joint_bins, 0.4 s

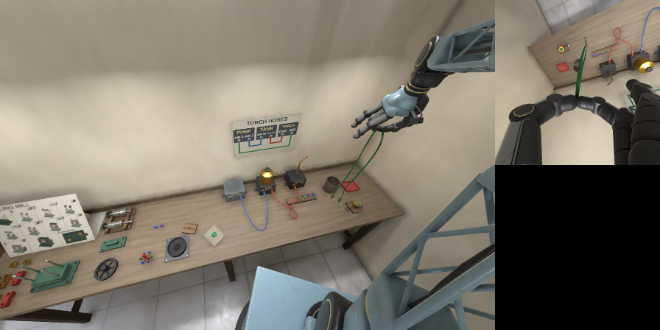R joints 16 11 3 93 -1 60 -107, 710 -147 1445, 26 -6 -96, -8 99 -8, 0, tips 0 -12 159, 30 95 176, 0 8 161, -30 94 176. Torso joints 660. Base. Head 15 45. Camera 19 225 1814, 68 19 -71, 27 -96 0

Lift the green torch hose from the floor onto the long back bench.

128 128 128 128 128 128 128 0 128 128 128 128 128 128 128 128 128 128 128 128 128 128 128 128 128 128
